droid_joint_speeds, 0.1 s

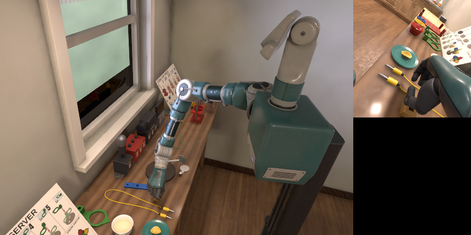R joints 74 39 -146 77 28 32 37, 411 -157 57, -8 19 -98, 20 96 17, 4, tips 18 32 105, 19 59 106, 6 43 73, -10 40 65, -21 39 59. Torso joints 915. Base. Camera 312 648 1006, 5 -85 -52, -99 -9 6

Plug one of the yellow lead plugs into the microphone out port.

[-0.20, -0.27, 0.00, -0.63, -0.25, 0.69, 0.73, 0.92, 0.000, 0.000, 0.000, 0.000, 0.000, 0.000, 0.000, 0.000, 0.000, 0.000, 0.000, 0.000, 0.000, 0.000, 0.000, -0.007, 0.000, 0.000, 0.00]
